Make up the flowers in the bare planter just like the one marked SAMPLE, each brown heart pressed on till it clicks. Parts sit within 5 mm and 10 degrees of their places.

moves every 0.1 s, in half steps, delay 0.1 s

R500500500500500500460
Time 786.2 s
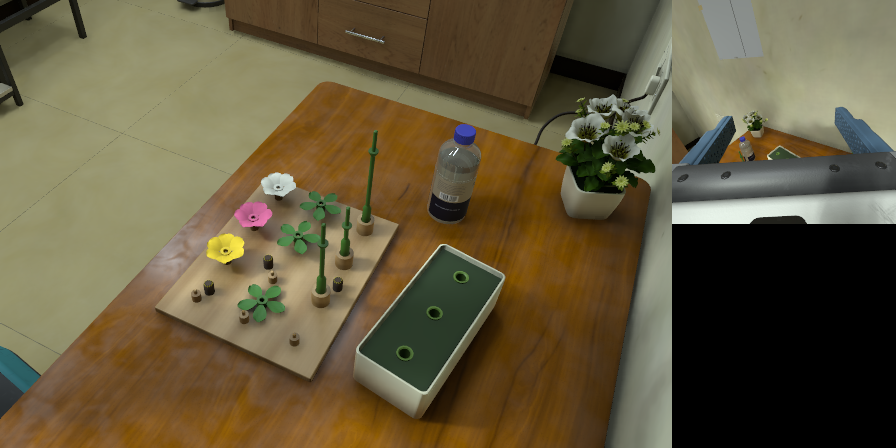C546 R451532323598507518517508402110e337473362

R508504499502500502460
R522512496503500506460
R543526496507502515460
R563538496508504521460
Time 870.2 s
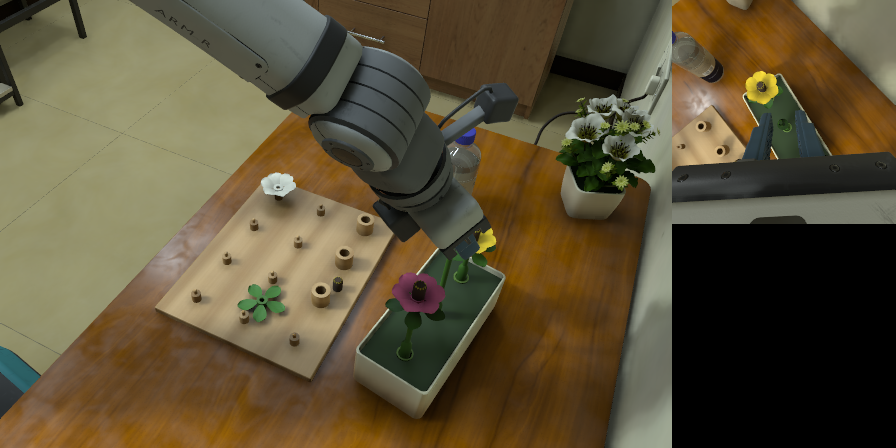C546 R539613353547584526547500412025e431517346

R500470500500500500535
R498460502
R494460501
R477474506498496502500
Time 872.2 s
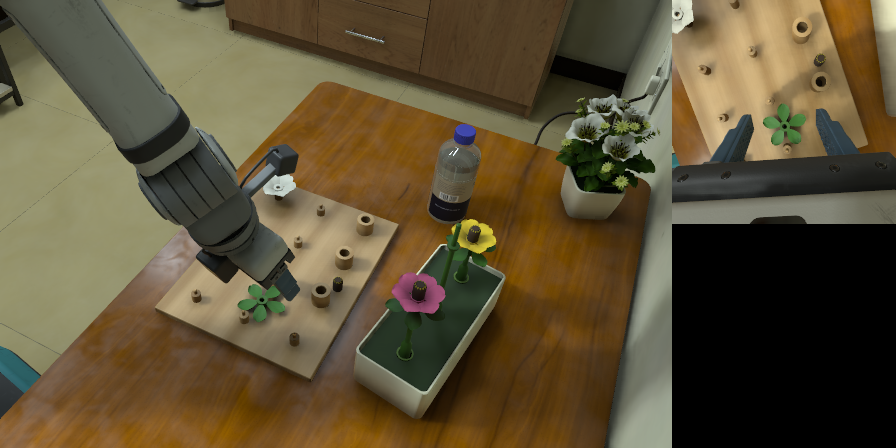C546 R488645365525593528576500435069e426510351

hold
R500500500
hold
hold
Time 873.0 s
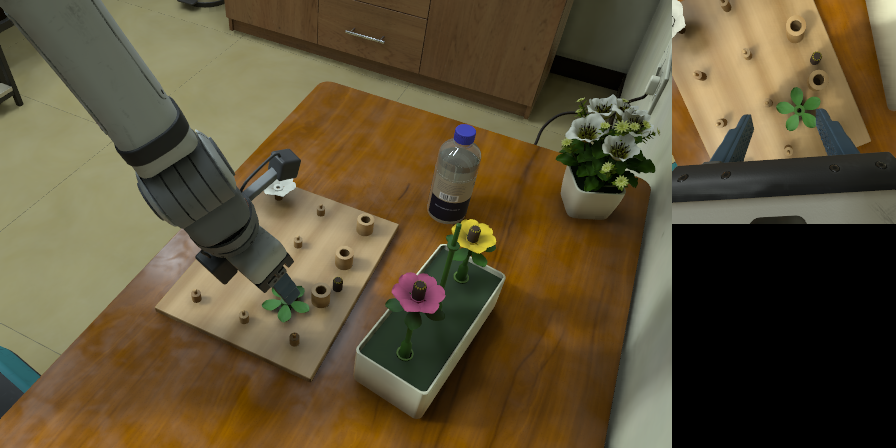C546 R489646365526593527572500430069e426511351

R508498497500536498500
R508500497500536498500
R511500495500538500500
R510498497498538500500
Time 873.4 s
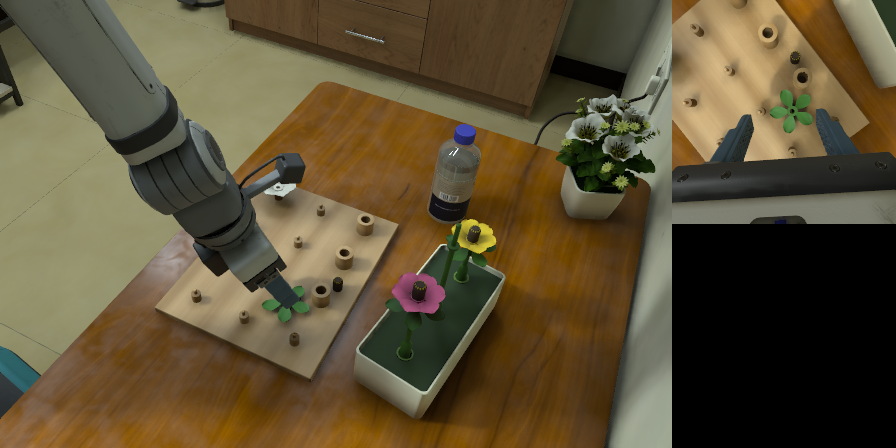C546 R490645364534592520552500415069e425509353

R508498497498536500500
R506500497500536498500
R508500497500538498500
R509500495500538500500
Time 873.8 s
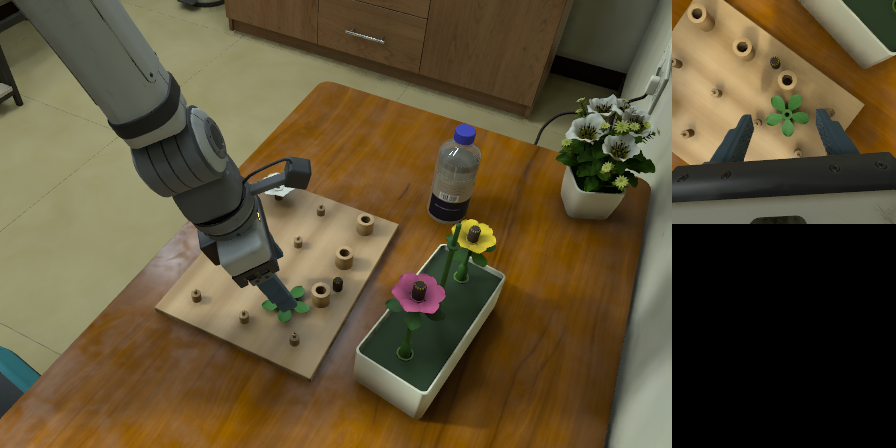C546 R492645364538592510527499404069e425509357

R508500497500538500500
R508500497500536500500
R508502497500536500500
R506502497500536502500
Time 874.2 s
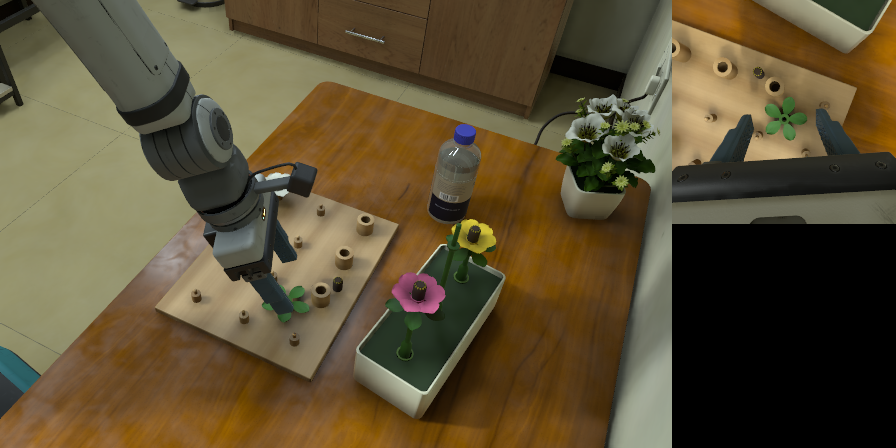C546 R494645363539592499499499400069e425510360

R504502496500538502500
R504502496502536502500
R504504496502530502500
R504508498500524502500
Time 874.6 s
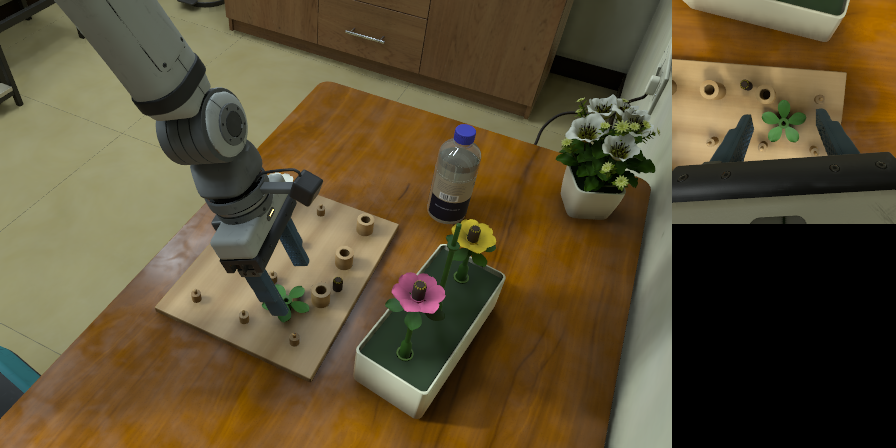C546 R495646362537592489472500404069e426511363

R502506500500514500500
R500502500
hold
hold
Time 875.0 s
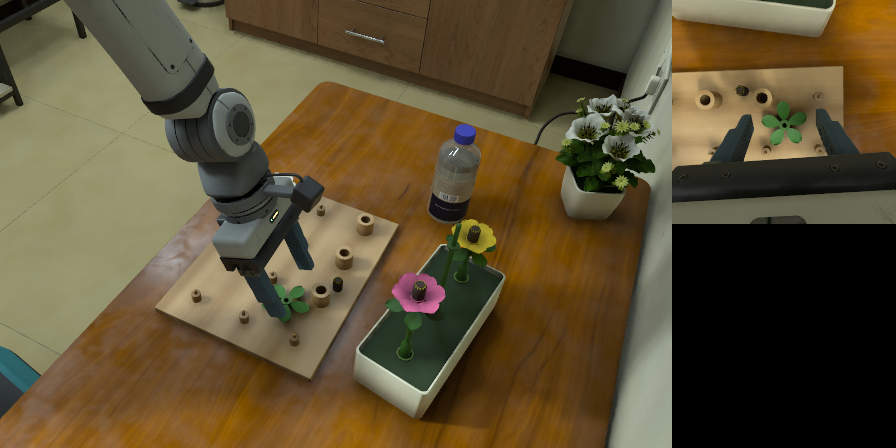C546 R496647362535593486462500408069e427513364

R500510500500498500496
R500520500
R502528500
R502530502500498500500
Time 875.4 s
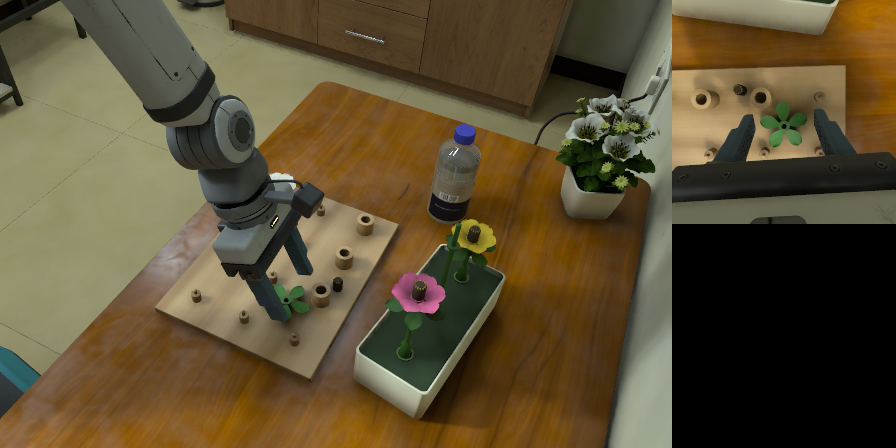C546 R496649362535593486463500407065e428514364

R500526502
R502518500
hold
R500502500
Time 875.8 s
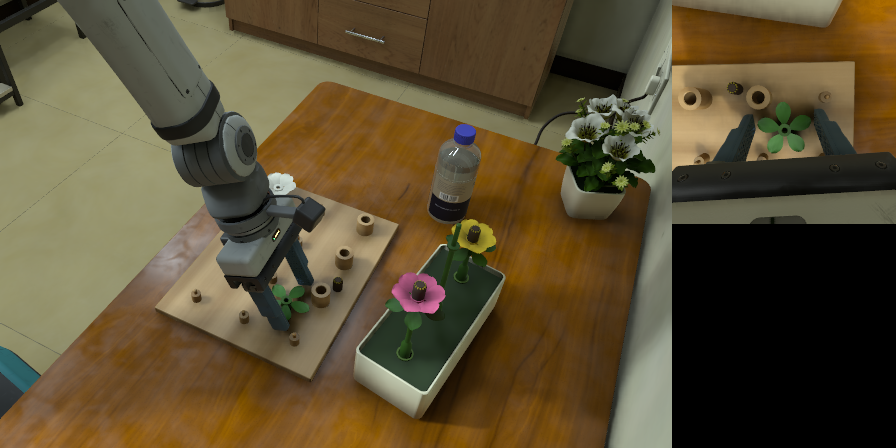C546 R496655362535593486463500407065e431518365

hold
hold
R500500500500500500497
hold
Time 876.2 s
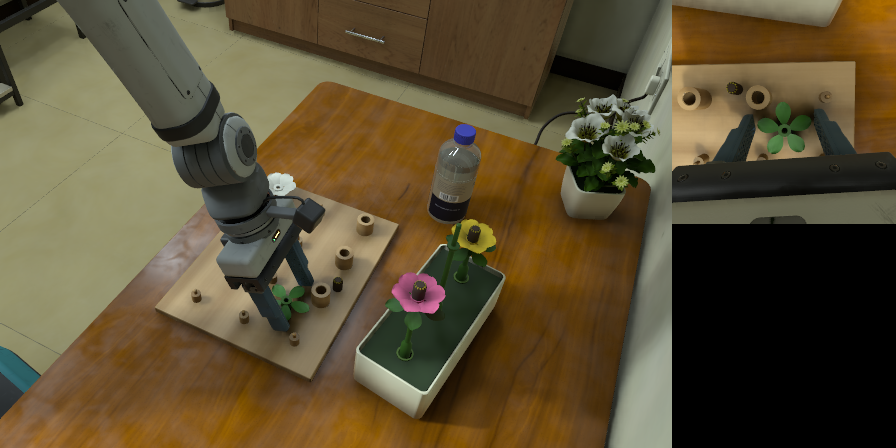C546 R496655362535593486463500407065e431518365

R500500500500500500497
R500500500500500500497
R500500500500500500497
hold
R500496500500500500497
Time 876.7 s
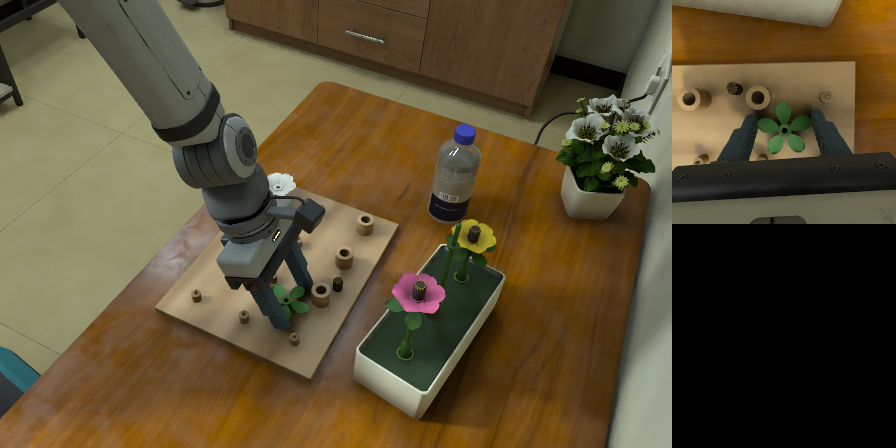C546 R496655362535593486463500407059e431518365

R500484500
R502466500500498498500
R510442499503494492500
R520422498507490487500
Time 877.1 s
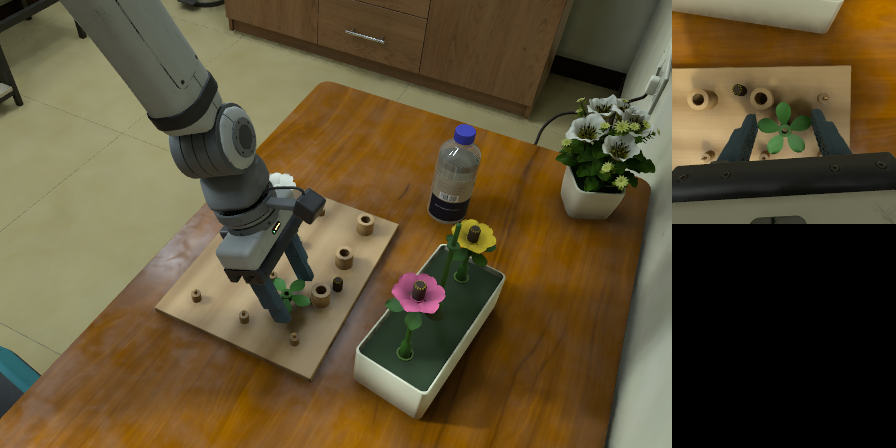C546 R497650362536592487464501407059e430516365

R532414497512486481500
R543416496514480479500
R549424496514476481500
R555430497514472483500
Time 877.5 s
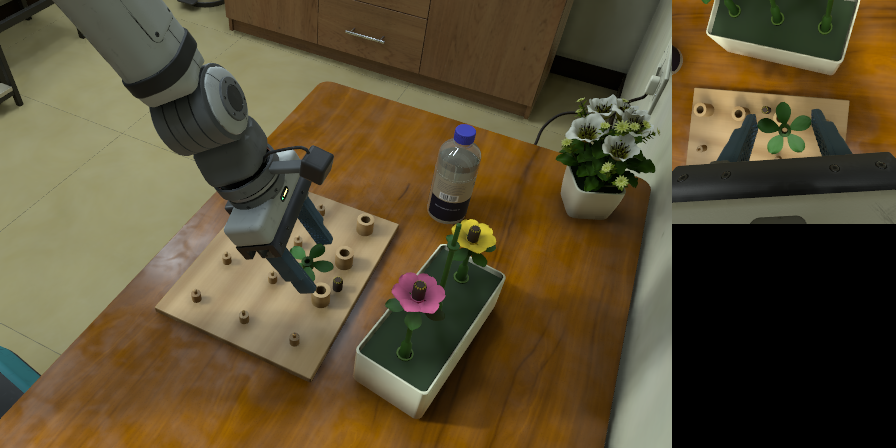C546 R504632361549587500477513404059e422506359

R557436495513470485500
R557438493513468489500
R555442493509466495500
R555446495504464496500
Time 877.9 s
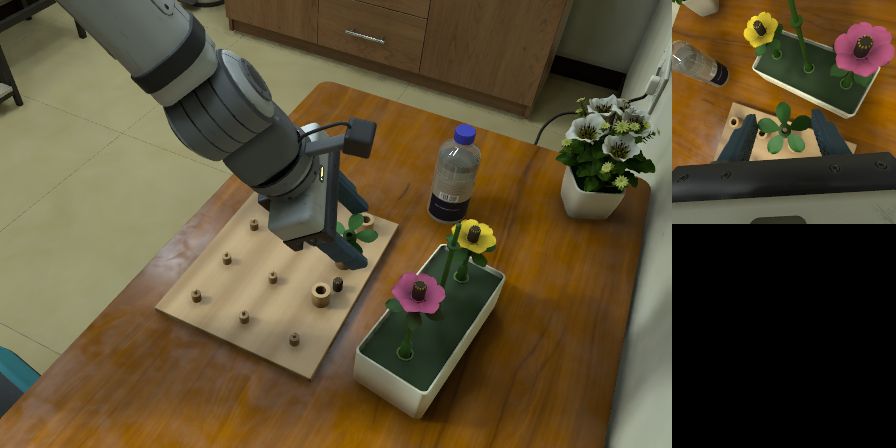C546 R514621360555582517497522403059e420503352

R553452493498464498500
R551456491494466501500
R549460490489468505500
R549466488486470505500
